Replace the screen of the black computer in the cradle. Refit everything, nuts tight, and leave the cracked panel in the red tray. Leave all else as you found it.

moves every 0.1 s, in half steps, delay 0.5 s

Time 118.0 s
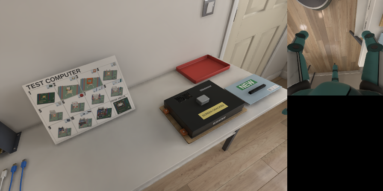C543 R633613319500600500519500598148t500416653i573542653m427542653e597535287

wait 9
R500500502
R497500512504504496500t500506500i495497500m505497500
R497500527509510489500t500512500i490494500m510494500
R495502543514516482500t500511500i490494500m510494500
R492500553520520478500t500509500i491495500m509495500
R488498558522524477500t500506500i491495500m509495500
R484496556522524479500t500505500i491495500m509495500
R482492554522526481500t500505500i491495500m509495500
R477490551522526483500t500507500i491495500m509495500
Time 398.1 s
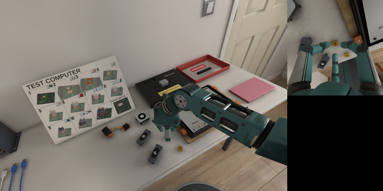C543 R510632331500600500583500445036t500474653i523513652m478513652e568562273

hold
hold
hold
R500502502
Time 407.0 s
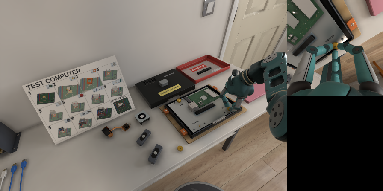C543 R585629358500600500579500439013t500485652i514508652m488507653e569561289

R500502502498474502500m497502502
R500510500t500499500
R500518498500506500500
R500516500500542498500
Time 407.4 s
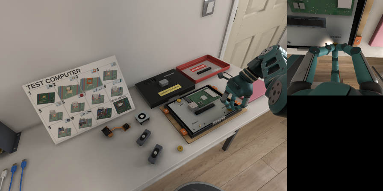C543 R585629358501600501600499508000t500491651i508504650m494504651e574558301

R498516500500586498500
R498516500500612500500
R498516500500616502500
R498516500500618502500i502501502
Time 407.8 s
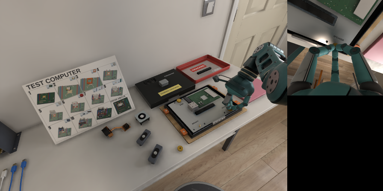C543 R585629358500600499593501536005t500489652i509505652m491505652e576556306

R498516500500618500500m499501502
R498516498500618500500
R498516498502616500500
R498516498500608500500m498501502
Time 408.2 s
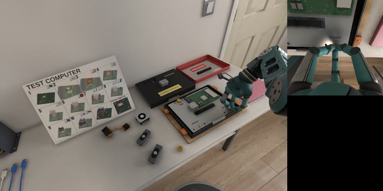C543 R585630358501600500599499487004t500489652i508505651m491505651e573559299

R498516498500596500500i503502502
R498512500500578500500i503502503
R498502500502546500500i504502503
R498494500502506500500m498501503
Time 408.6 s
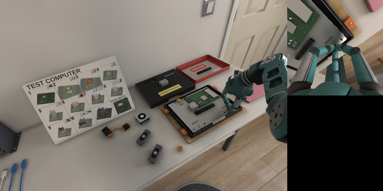C543 R585630358500600499558499418004t500489652i508505651m491505652e567562286

R498494498500462500500m498501502
R498496498500428500500
R500498500502408500500i499499499m501499499
R502498502502394500500m501499498
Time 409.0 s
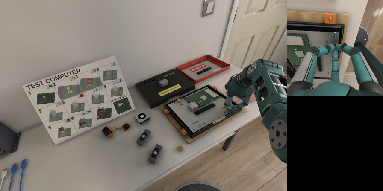C543 R585630358500600499493499400004t500489652i508505652m491505652e563562279

R503498505502386500500i498499498
R503500505500384500500
R502500502500384500500
R500500500500384500500
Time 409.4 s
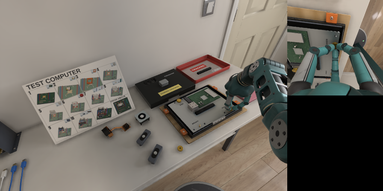C543 R585629358500600499513499401008t500489652i511507654m489506654e564562280

R500500500500386502500
R500500500498386502500
R500506500498414500500
R500518500500458500500
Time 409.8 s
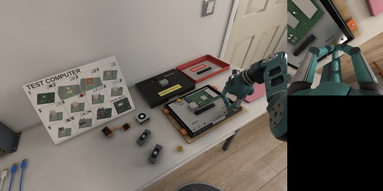C543 R585629358500600500580500440005t500489652i509505652m491505652e569561289

R500520500500518500500
R500516500500574500500
R500514498498608500500
R500514498498618502500t500504499i497498499m503498499
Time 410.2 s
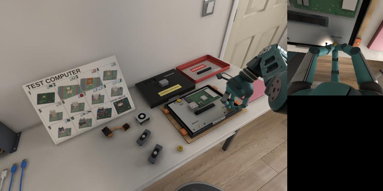C543 R585629358500600500598500519005t500489652i509505652m491505652e575558303

R498514498500618502500t500508496i491495495m509495495
R498514498500618500500t500512494i487492492m514492492
R498514498500620500500t500510494i489494493m511494493
R501512496500618500500t500509495i490495494m509495494
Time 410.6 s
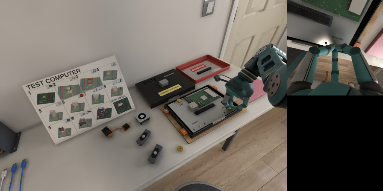C543 R585630358500600501599500515004t500489652i508505651m491505651e575557303

R501512494500610500500t500508496i491495495m509495495
R499512494500600500500t500509495i490494494m510494494
R499512494500588500500t500511495i488493493m512493493
R499510496500558500500
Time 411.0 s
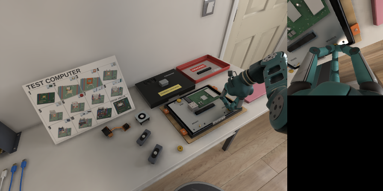C543 R585630358500600500584500446000t500491651i506504650m493504650e569561290

hold
Rt500509495i490494494m510494494
Rt500507496i492496495m507496495
Rt500504498i495497498m504498498
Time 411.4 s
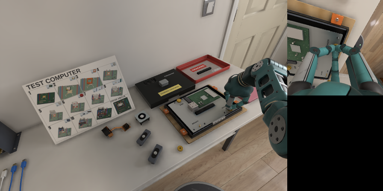C543 R585630359500600500511500401000t500492651i506503650m494504650e564562280

R497500495i496498498
R497490495500498502500t500505497i494497497m505497497
R499490496500470502500t500506497
R499494496500436500500t500498501i503502502m497501502
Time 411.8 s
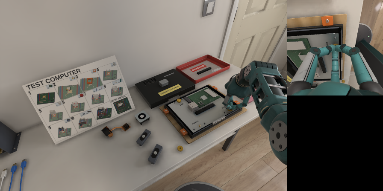C543 R585630359500600500487500401000t500492651i506503650m494503650e563562279

R500496500500414500500
R502498502502436500500
R501498504502472500500
hold
hold
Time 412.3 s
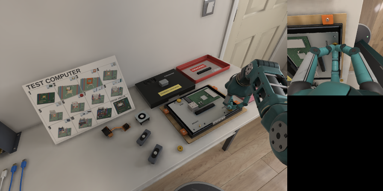C543 R585629358500600499495499400000t500492651i506504650m493504650e563562279

R500500500500500500500
R500498500
R500498500502494500500
R502500500500466500500
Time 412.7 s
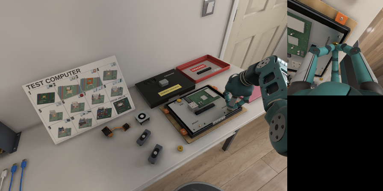C543 R585629358500600500537500407004t500490652i509505652m491505652e565562282

R502502500500432500500
R502500502500404500500
R500500500500392500500
R500500500500386500500
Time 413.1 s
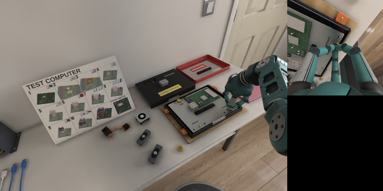C543 R585628358500600500537500407004t500490652i509505652m491505652e565562282

R500500502500384500500
R500498502498384500500
R500500500498392500500
R500512500498432502500
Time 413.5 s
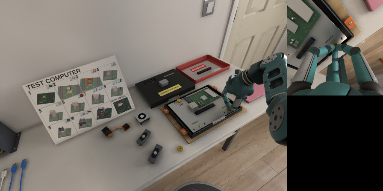C543 R585628358500600500572500431005t500490652i509505652m491505652e568561287

R500522500500482502500
R500518500500542500500
R500516498500590500500
R500514498498614500500i502501502m499500502
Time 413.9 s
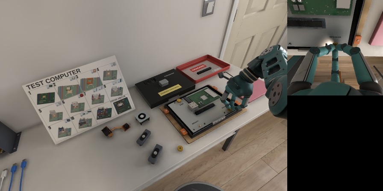C543 R585628358501600501600499507005t500490652i509505652m491505652e574558300

R500514498498618502500
R498514498500618502500
R498516498500620500500
R498516498500618500500i503502502
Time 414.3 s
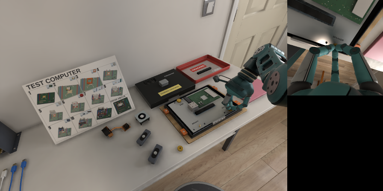C543 R585630358500600501597500525004t500490652i508505651m491505651e575557304

R498516498500616500500m498501502
R499516496500606500500i504502503m498501503
R497516495502596500500
R497510497502576500500
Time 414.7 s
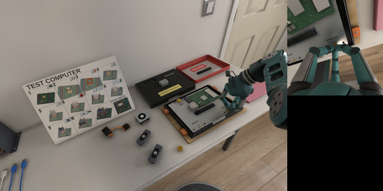C543 R585630358500600500590500456003t500489652i508505651m491505651e570561292

R498498498502542500500m497502503
R498492498500502502500i504503503
R498492500500458502500m496502502
R500494502502428500500i499500499m498501500
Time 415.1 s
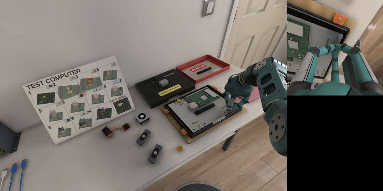C543 R585630358500600499529499404003t500489652i508505651m492505651e564562281

R500498500502406500500i498499498m501500498
R502498500502394500500i498499498
R502498502502386500500
R501500504502384500500
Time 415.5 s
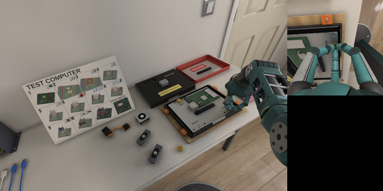C543 R585629358500600499490499401006t500489652i511506654m490506654e563562278

R502500502500384500500
R502500502500384500500
R500500500500384500500
R500500500498386500500
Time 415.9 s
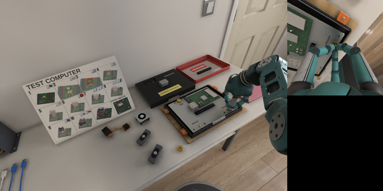C543 R585628357500600499541500409006t500489653i510506653m490506653e566562284

R500508500498420500500
R500520502
R500522500500524500500
R500516498500576500500m500500501
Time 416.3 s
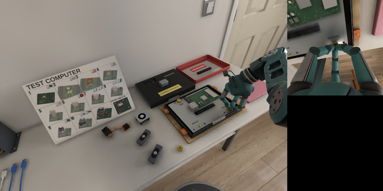C543 R585628358500600501595500470006t500489653i510506653m490506653e572560296

R500516498500608500500
R500516498498618502500
R498516498500620502500
R498516498500620500500i502501502
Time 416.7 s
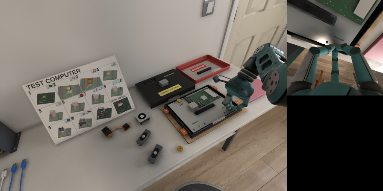C543 R585630358500600500593500536005t500489653i509505652m491505652e575556306

R498516498500618500500
R498516498500618502500m499501502
R498516498500610502500
R497516497500598500500
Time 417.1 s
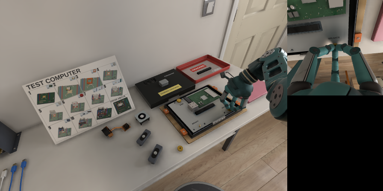C543 R585630358501600501598500482004t500489653i509505651m491505651e572560296

R497516497502584500500i503502503m498501503
R497516497502554500500
hold
R498516500
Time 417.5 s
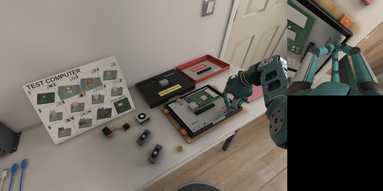C543 R585630358500600500543499410004t500489653i508505652m491505652e566562284

hold
R498514500i504502502m497502502
R498504500
R498494498500496500500
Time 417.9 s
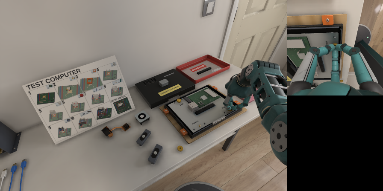C543 R585630358500600500488500401004t500489653i508505652m492505652e563562279

R498492498500466502500m496502502
R498494498500434502500i501501500m498501500
R500496500502410500500i498499499m501500499
R502498502502396500500
